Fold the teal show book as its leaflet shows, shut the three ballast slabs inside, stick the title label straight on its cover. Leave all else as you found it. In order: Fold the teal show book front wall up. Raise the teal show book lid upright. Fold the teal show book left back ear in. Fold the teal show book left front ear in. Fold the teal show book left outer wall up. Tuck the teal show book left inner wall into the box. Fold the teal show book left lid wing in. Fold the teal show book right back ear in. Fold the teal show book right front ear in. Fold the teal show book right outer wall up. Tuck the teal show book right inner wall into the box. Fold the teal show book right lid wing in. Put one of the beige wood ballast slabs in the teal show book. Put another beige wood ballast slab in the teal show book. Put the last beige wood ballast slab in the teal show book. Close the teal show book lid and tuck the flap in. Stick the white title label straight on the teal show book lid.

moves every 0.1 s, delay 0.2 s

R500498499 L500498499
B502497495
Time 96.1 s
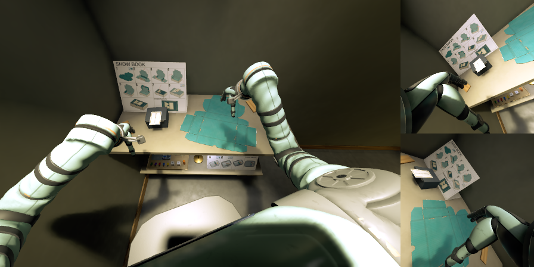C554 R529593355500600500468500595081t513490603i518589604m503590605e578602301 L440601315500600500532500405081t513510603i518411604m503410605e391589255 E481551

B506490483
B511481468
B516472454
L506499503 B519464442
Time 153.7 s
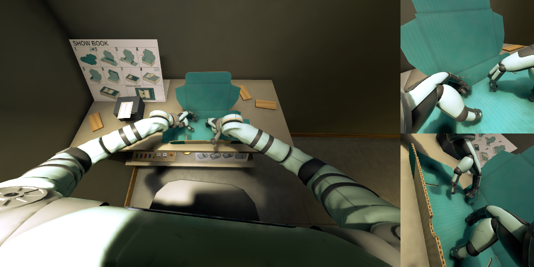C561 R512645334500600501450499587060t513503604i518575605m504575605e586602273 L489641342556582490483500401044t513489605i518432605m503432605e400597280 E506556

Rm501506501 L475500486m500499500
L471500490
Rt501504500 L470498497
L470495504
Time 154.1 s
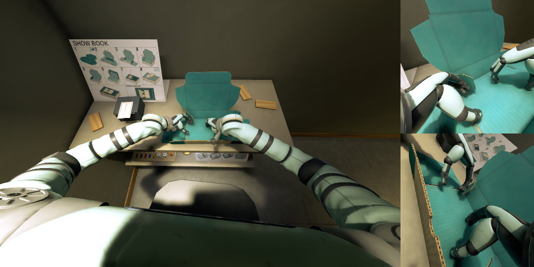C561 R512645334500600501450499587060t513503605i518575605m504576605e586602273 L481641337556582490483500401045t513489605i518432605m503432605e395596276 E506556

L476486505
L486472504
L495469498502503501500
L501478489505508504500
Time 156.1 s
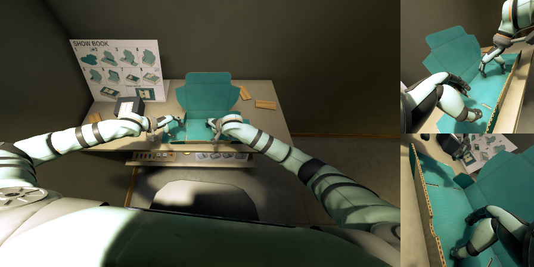C561 R512645334500600501450499587060t513503605i518575605m503576605e586602273 L471628326541591491452512413045t513489605i518432605m503431605e379577275 E506556

L504499484507512506500
L505503482508513506500
Rm501506502 L505508484506512505500
Rt502503500 L503515490503508503500
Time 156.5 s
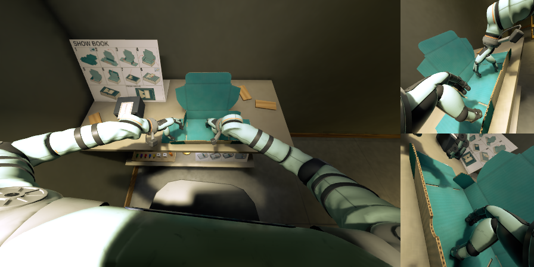C561 R512645334500600501450499587060t512503604i518575605m503576605e586602273 L472628321535594493442515420045t513489605i518432605m503431605e379576275 E506556

L501521497
L500525500
L499523502
L498512510
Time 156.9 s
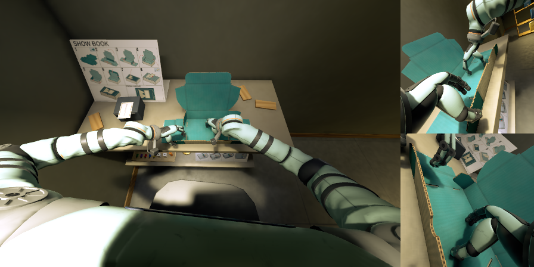C561 R512645334500600501450499587060t512503604i518575605m503576605e586602273 L473636318531595494434517427045t513489605i518432605m503431605e380578274 E506556

L497501518
L500497521
L504497521
Rm501506501 L508496520
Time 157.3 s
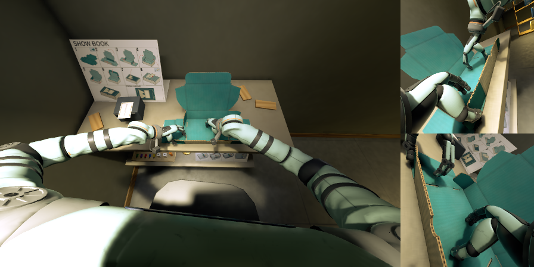C561 R512645334500600501450499587060t512503604i518575605m503576605e586602273 L472641323531595494434516427045t513490605i518432605m503431605e382580276 E506556

L512497518t499499500
Rt502503501 L515497516
L518497512t499499500i500503500m500503500
Rm502506501 L520498508t499496500i500502500m500501500
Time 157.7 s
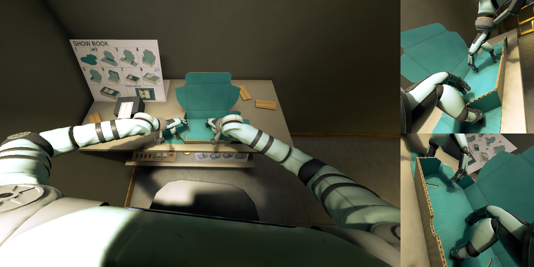C561 R512645334500600501450499587060t512503604i518575605m503576605e586602273 L476640331531595494434516427046t513491605i518432605m503431605e386579283 E506556

L521498504t500489499i500506499m500503499
L521497499t501480497i500511499m500505499
L521498494501500500500t502478496i500513498m500507499
Rm501506501 L519499489t503477494i499515497m500510499
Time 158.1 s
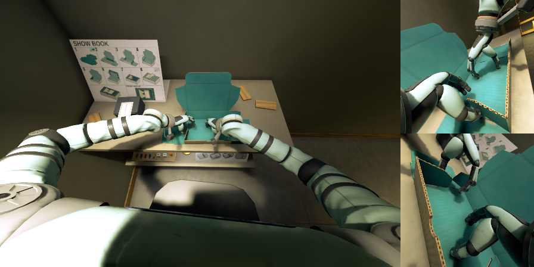C561 R512645334500600501450499587060t513503605i518575605m504576605e586602273 L485639333531595494434516427038t512486604i518437605m503434605e392583287 E506556

L516500486t502484495i499512497m500510498
L513501484t501488496i500510497m500509498
L510501483t501491496i500508497m500508498
L505501489t501495499i500506499m500505500
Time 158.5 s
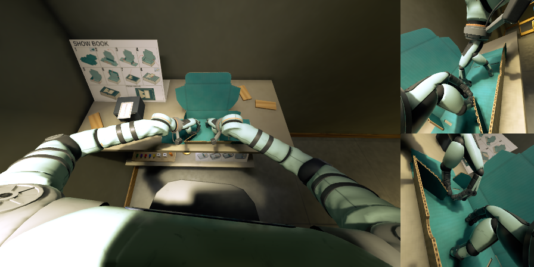C561 R512645334500600501450499587060t513503605i518575605m504576605e585602273 L493639328530595494434517427001t514462599i517453602m503445603e397589286 E506556

Lt499519507i500491504m500496503
Lt499522507
Rm500506501 L500499500t499524505
Lt500516502
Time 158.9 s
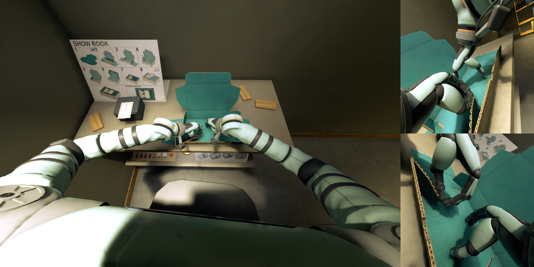C561 R512645334500600501450499587060t513503605i518575605m504576605e585602273 L495640325531595494434517427006t513468602i517450604m503448604e398592284 E506556

L499499502
L494499509t500509500i500495500m500495500
Rm500506502 L488498517t500503499i500498499m500498500
L483498518t500505499i500494500m500494500
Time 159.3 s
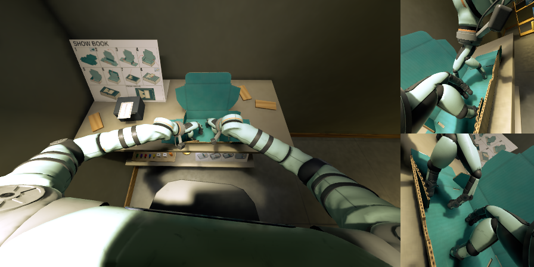C561 R512645334500600501450499587060t513503605i518575605m503576605e585602273 L495639325531595494434517427029t512487606i517445606m503444605e398592284 E506556

L479498515t500496499i500497500m500498500
L476498508t500499499i500493500m500493500
L474497502t500497500
L475490496
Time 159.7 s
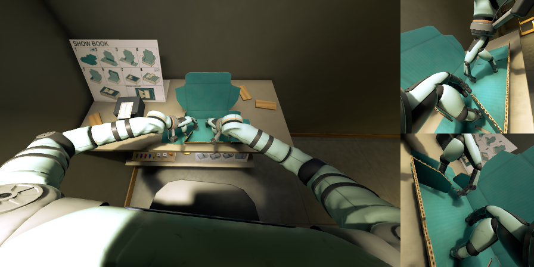C561 R512645334500600501450499586060t513503605i518575605m503575605e585602273 L486639332531595494434517427037t512489605i517439606m503439605e394586287 E506556

Rm501507501 L478482493
Rt502504500 L486470495
L496464499
L500476500
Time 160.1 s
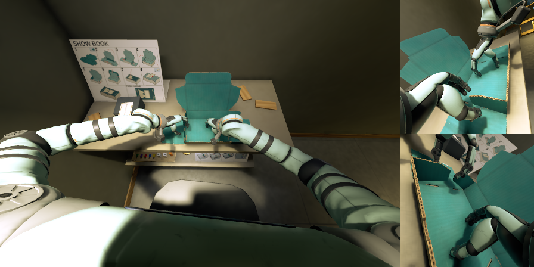C561 R512645334500600501450499587060t513503605i518575605m503575605e586602273 L476633330531595495434517427040t512487605i517435605m503434605e385578284 E506556

L501491501
L501498501
hold
L500496500
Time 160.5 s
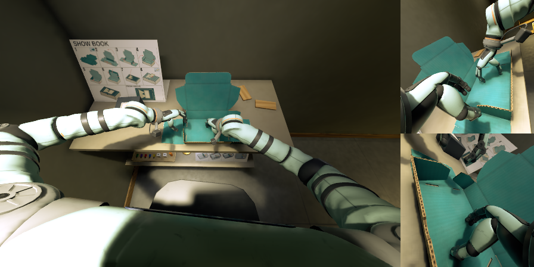C561 R512645334500600501450499587060t513503604i518575605m503576605e586602273 L476624330530595495434517427040t512487605i517435605m503434605e382571284 E506556

L500478500
L501461500500499500500t500502500i500498500m500498500
L506463497499495500500i500497500
L512477493499491501500m500498500e504499507
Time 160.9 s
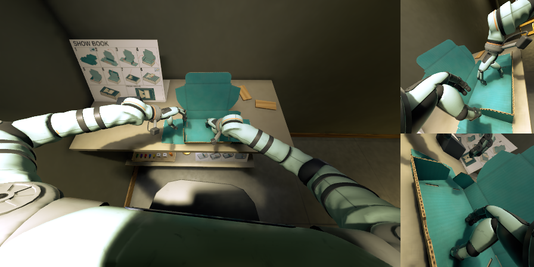C561 R512645334500600501450499587060t513503604i518575605m503576605e586602273 L476618330531595495434517426040t512487605i517435605m503434605e382569285 E506556

Rt502503501 L518498489499488501500e512521505
L522515487499484500500e520540502
L524521486499482500500e526548499
L524522485499483501500
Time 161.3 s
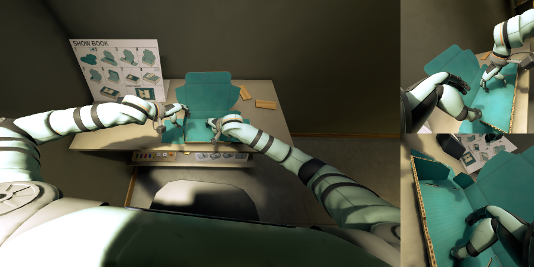C561 R512645334500600501450499587060t513503604i518575605m504576605e586602273 L482612326530595498446515417044t512489605i517432605m503432605e384569287 E506556

L524523485499483501500
L522525486499483501500
L516526489500488501500
L509528493500494501500
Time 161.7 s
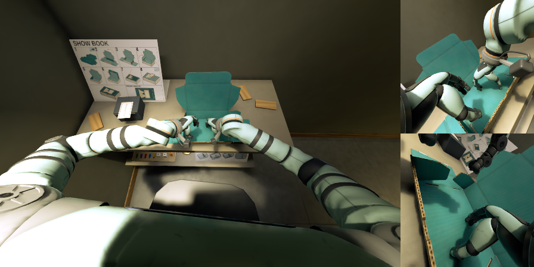C561 R512645334500600501450499587060t513503605i518575605m504576605e585602273 L492622320529595504470513405044t512489605i517432605m503432605e397590286 E506556

L503527497500498500500
L500524500
L500512504e500500500
L500500508e501496506
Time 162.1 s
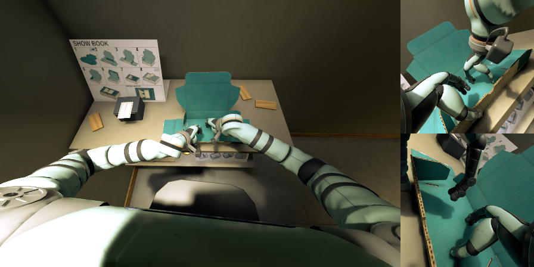C561 R512645334500600501450499587060t513503605i518575605m504576605e585602273 L495634318528596507479513403044t512489605i517432605m503432605e404601280 E506556

Rt501502500 L500496510e501495507
L499496510e501496506
L499497510e501496506
L500497510t500500499
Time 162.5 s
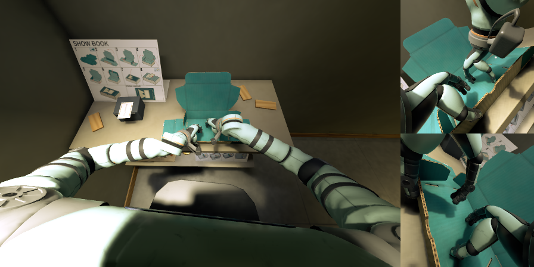C561 R512645334500600501450499587060t513503605i518575605m504576605e585602273 L496635321528596507478513403045t512490605i517432605m503432605e405600281 E506556

Rm500506501 L500498507t500499499
L499499502
L499500494
L500497488t500496500
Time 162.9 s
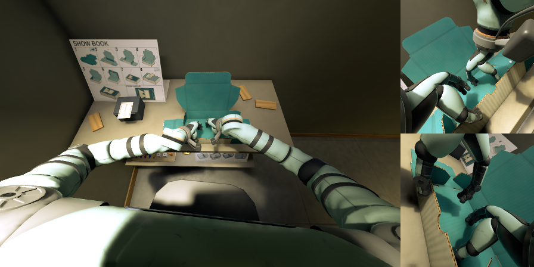C561 R512645334500600501450499587060t513503604i518575605m503576605e585602273 L496635324529596507478513403048t513492604i517432605m503432605e405598283 E506556

L500482490t500498500
L500469495e501496506
Rt502502500 L500477498t500501500e502495507
L500492500
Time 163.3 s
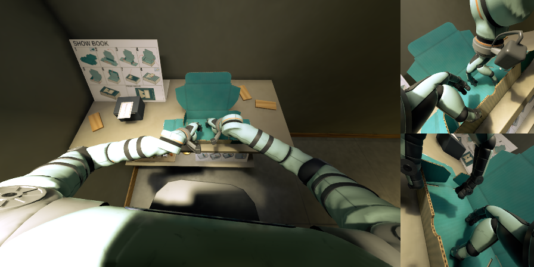C561 R512645334500600501450499587060t512503604i518575605m503576605e585602273 L495629320529596507479513403044t513489604i517432605m503432605e404599282 E506556

hold
Rm501506502
R501506499t501506500i500497500m500500501 L498499501500499499500t500502500i500498500m500497500
R501488499t500510500i500491500m500492500 L486500505501495494500
R500467499t500514500i500487500m500488500 L472500508501492489500i500498500
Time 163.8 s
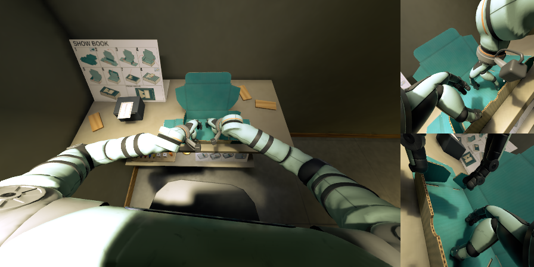C561 R512645334500600501450499587060t513503604i518575605m503576605e585602273 L495626320528596507478513403045t513490604i517432605m503432605e405598283 E506556

R498455495499503502500t500512500i500488500m500488499 L466500507501491487500
R498459489500506505500t500511500i500489500m500488500 L465500506502491487500e467487473
R498474484501510508500t500502500i500495500m500495500 L466500506502491487500e470486473
R497489481500513510500t500502500i500496500m500495500 L467501507502491487500e475488471
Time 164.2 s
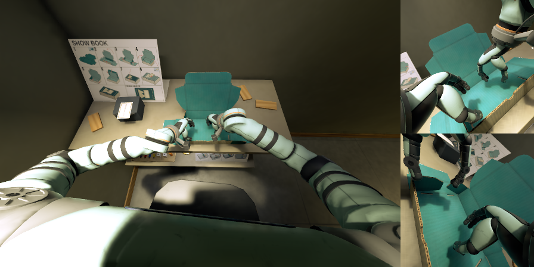C562 R512634332498600500452499587037t513515604i518563605m503566605e587600273 L486626322541591511491516402049t513491604i518430605m503429605e394596273 E506556

R497497480500514510500t500502500m500496500 L467502509502490487500e479491471
R497498480501514510500t500504499i500496499m500498499 L467502509501490487500
R496498480501514511500t501515496i499489497m500495498 L467502508501490486500
R496498479500514511500t500499500i499500500m500500501 L467501508502490486500
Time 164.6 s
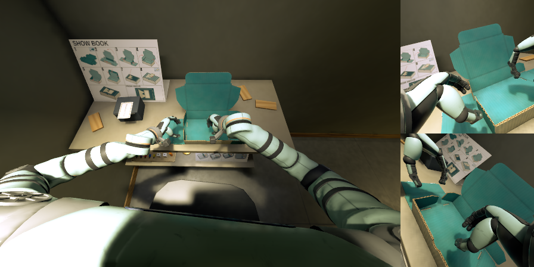C561 R510627325485599502469493595026t513520604i518557605m503559605e587605267 L471626326556581520508519402049t513491604i518430605m503429605e382590262 E506556

R496498479500513510500t500506499i500496499m500497500 L467501508502490487500
R497499481501513509500t499494502i501506502m500501501 L468502508502490487500
R498499488501508506500 L468503508502490487500
L470506508502491488500
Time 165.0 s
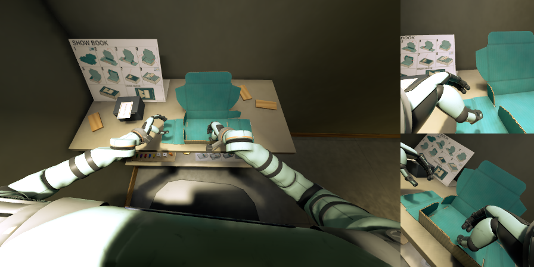C561 R508626317470595508491489599017t513525603i517553604m503556605e584613254 L456626331568567530526517405049t513491604i518430605m503429605e377588248 E506556

Ri500502500 L476521506502493491500
L484532503501495495500
L492522500
hold
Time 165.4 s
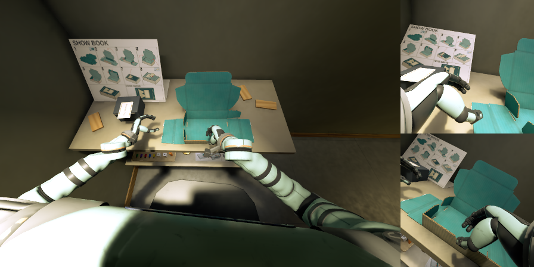C561 R507626314465593511499488599022t512522604i518556606m503556605e582615249 L444631335574553540540513409049t513491604i518430605m503429605e381594237 E506556

L501499499500500500500
hold
L501499499
hold
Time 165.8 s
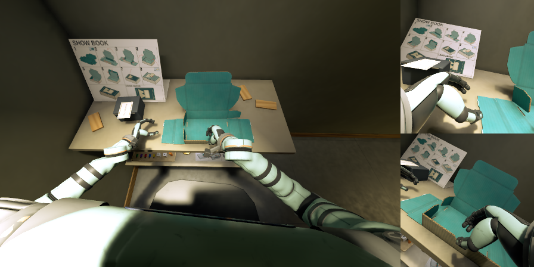C561 R507626314466593511499488599022t512522604i518557605m503556605e582615249 L441637335574552542542512410049t513491604i518430605m503429605e385598234 E506556

hold
R502499499 L501497498
L501497498
hold
hold
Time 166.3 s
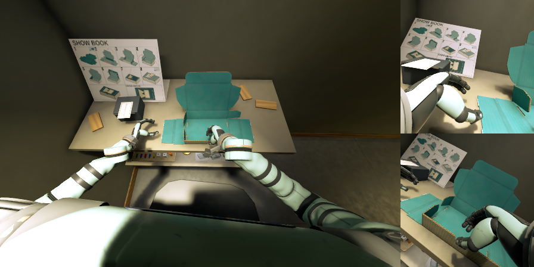C561 R507626314466593511498488599022t512522604i518557605m503556605e582615249 L441637335574552542542512410049t513491604i518430605m503429605e385598234 E506556

R501512501t500501500 L500501499
R501525502t501505499i500497499m500499499e508497497 L501502499
R501526502t500501500i500499500m500499500e507497498 L501503499
R501520502t500503500i500498500e504499498 L501503499
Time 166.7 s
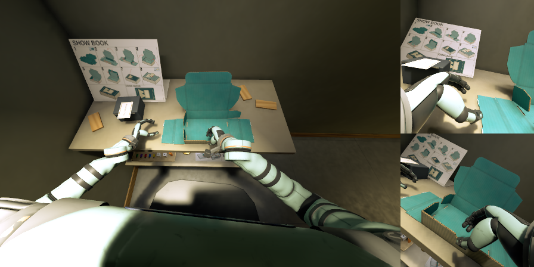C561 R507630315466593511499488599022t512522604i518557605m503556605e583615248 L441638335574552542542512410049t513491604i518430605m503429605e385598234 E506556

R501511500t500500501i500500501m500499501 L501504499
Rt500503500i500496500m500496500 L501504499
Rt500504500i500495500m500495500 L501503499
Rt500505500i500494500m500495500 L501503499
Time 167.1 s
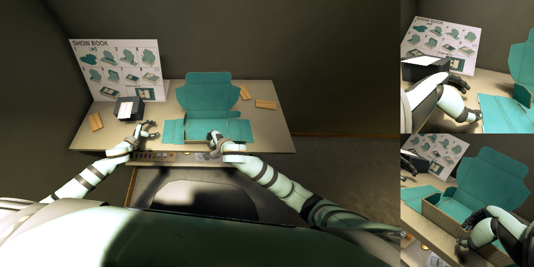C561 R507638316466593511498488599018t513525605i518555605m503555605e585614248 L442640335574552542542512410049t513491604i518430605m503429605e386599233 E506556

Rt500504500i500495500m500495500 L501504499
Rt500504500i500495500m500495500 L501504499
Rt500504500i500494500m500495500 L501503499
Rt500504500i500494500m500495500 L501503499
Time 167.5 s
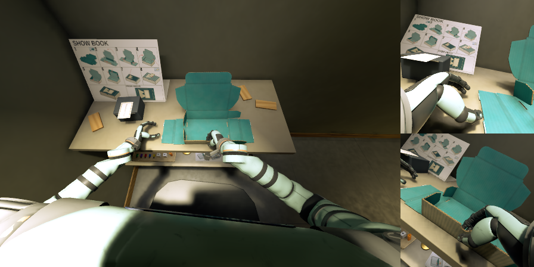C561 R508638316466593511498488599007t513530604i518549606m503549605e585614248 L442642335574552542542512410049t513491604i518430605m503429605e388601233 E506556

Rt500504500m500495500
R500498499499500500500t500504498i499496498m500499499
R500492502496500500500t501510496i499493497m500498498
R500484505493500500500t502516493i499491495m500496497
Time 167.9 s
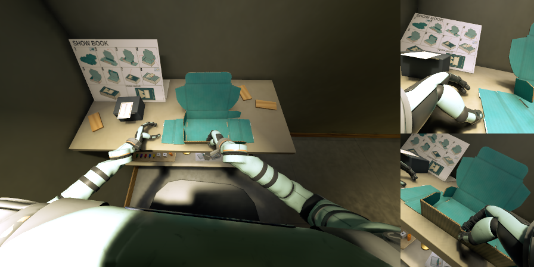C561 R508638316466593511498488599000t513532605i518544606m503545606e585614248 L442644335574552542542512410049t513491604i518430605m503429605e389602233 E506556

R500481507492500500500t502517493i499490495
R501481507491500500500
R501481508491500500500m501495498
R500483508492500500500 L502498499
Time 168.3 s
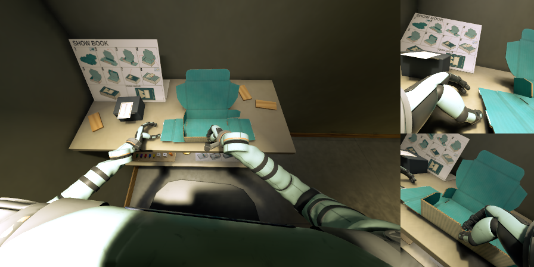C561 R507632318466594501499499600000t513533604i518544605m503545605e582614252 L442644335574552542542512410049t513491604i518430605m503429605e389602233 E506556

R500489505495500500500 L508499499
L514499499
L517499499e506505504
R501500498501500500500 L517500499e506505504
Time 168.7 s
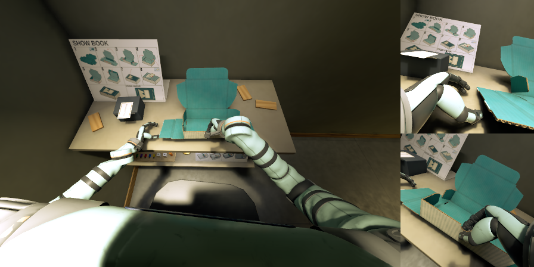C561 R507627321466593491499509600000t513534604i518544605m504544605e578612259 L444644334574552542542512410049t513491604i518430605m503429605e390602233 E506556

R501504496503500500500 L510499499e504504502
R501508493505500500500 Le501501501
R500511492507500500500 L501498499
R500511492507500500500
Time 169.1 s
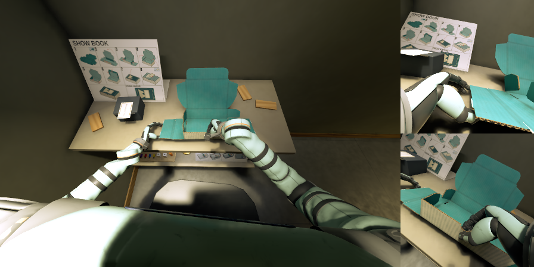C561 R507628320466594494499506600000t513534604i518544605m504544605e579613258 L449644334574552542542512410049t513491604i517430605m503429605e392605234 E506556

R501511492506500500500 Lt500501500
R501511493506500501500
R501506496 Lt501501501
R500501498501500500500
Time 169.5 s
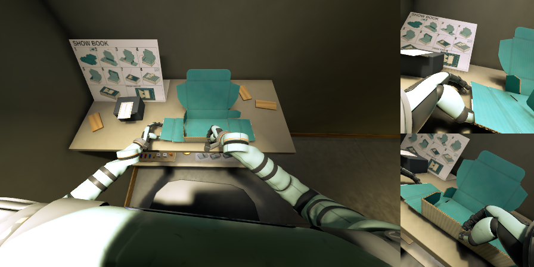C561 R508634317466594504499496600000t513534604i518544605m504544605e582614252 L449644335574552542542512410050t512492604i518429605m503429605e392605234 E506556

hold
hold
Rt501511496i499492497m500496498
Rt500504499i500497499m500499499
R501499499t500499500i500501500m500501500
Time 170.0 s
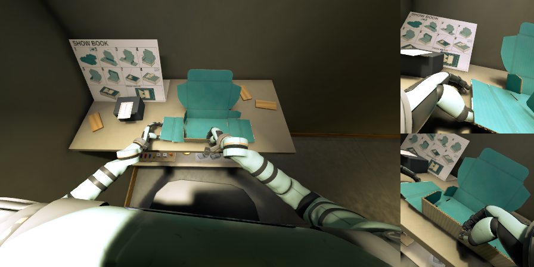C561 R507635317466594506499493600000t513533604i518544605m504544605e583614249 L449644335574552542542512410050t513492605i518429605m503429605e392605234 E506556

Rt500499500i500501500m500501500 Lt500500499
Rt500498500i500502500m500502500
Rt500498500i500502500m500503500
Rt500494500i500507500m500507500
Rt500489500i500512500m500512500
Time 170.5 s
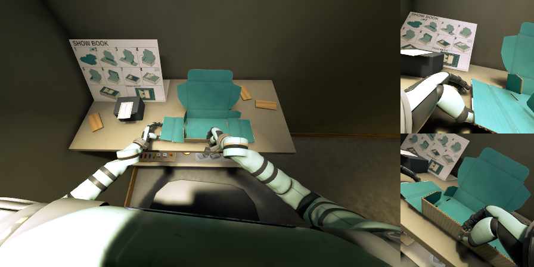C561 R507635317466594506499494600003t513531604i518546605m504546605e583614250 L449644335574552542542512410050t513492604i518429605m503429605e392605234 E506556

Rt500491500m500510500
hold
hold
hold
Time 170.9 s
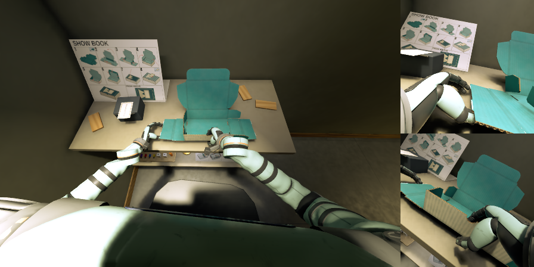C561 R507635317466594506499494600023t512522604i518557605m504557605e583614250 L449644335574552542542512410050t513492604i518429605m503429605e392605234 E506556

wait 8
R500497498t500498500i500502500m500502500
R501487496502500500500e502499501
R501477494504499500500t500497500i500502500m500502500e501499502
R500475498503496498500t500493500i500507500m500507500e500497509
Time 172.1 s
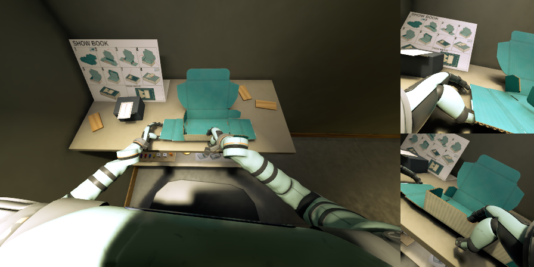C561 R507635316466594506499494600026t512520604i518559605m504559605e582614249 L449644335574552542542512410050t513492604i518429605m503429605e392605234 E506556

R499479504502493495500t500488500i500512500m500512500
R499487510501489492500t500486500i500514500m500514500
R499495515500487490500
R499499518500486490500
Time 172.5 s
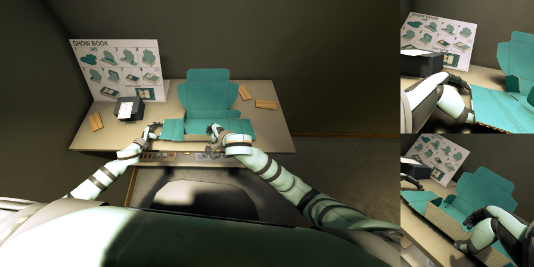C561 R507625317469595508493489599040t512514604i518566606m504566605e583613254 L449644335574552542542512410050t513492604i518429605m503429605e392605234 E506556

R499499518500486490500
R499498517500486490500
R499499517500486489500
R499504516499486490500
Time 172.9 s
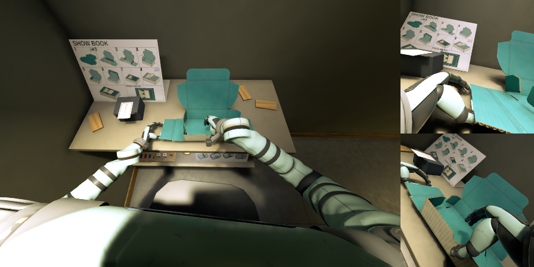C561 R507625324483598503471492595059t512504604i518575605m504575605e584607266 L449644335574552542542512410050t513492604i518429605m503429605e392605234 E506556

R499510515499488491500
R500519509500493495500
R501525502
R501524499
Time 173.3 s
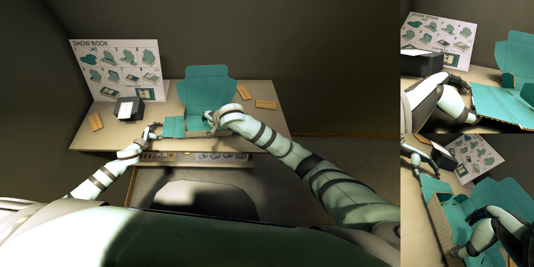C561 R507628331498600500451500587060t512503604i518575605m504576605e583600277 L449644334574552542542512410050t513492604i518429605m503429605e392605234 E506556

R501519499500500500500
R500515498
R500512499
R500511499501500500500
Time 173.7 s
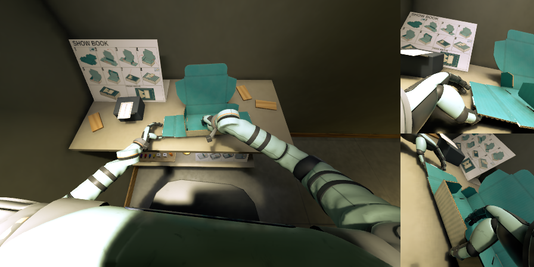C561 R507638332500600499449500586060t512503604i518575605m504576605e582602274 L449644334574552542542512410050t513492604i518429605m503429605e392605234 E506556

R500511499 Lt500500501
R501511499
R501511499
R501509498 Lt501499500
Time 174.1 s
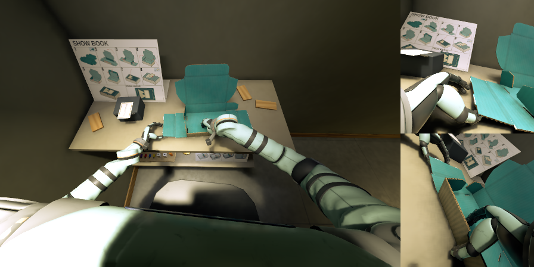C561 R507644332500600500449500586060t513503604i518575605m504576605e581604272 L449644334574552542542512410050t512492604i518429605m503429605e392605234 E506556

R502509499
hold
hold
R501507499495500498500 L501499505500498500500
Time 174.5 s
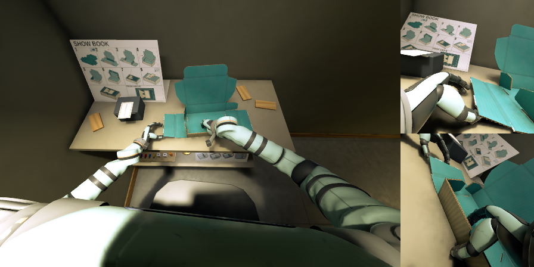C561 R506645333498600503449497586060t513503604i518576605m503576604e581604273 L449644335574552542542512410049t512491605i518429605m503429605e392605235 E506556

R501506500493500498500m500501502 L502499508500497500500
R501506500492500498500 L502499510500496500500
R501505500492500498500 L502499510500496500500t502500500
R501505500492500498500 L502499510500496500500
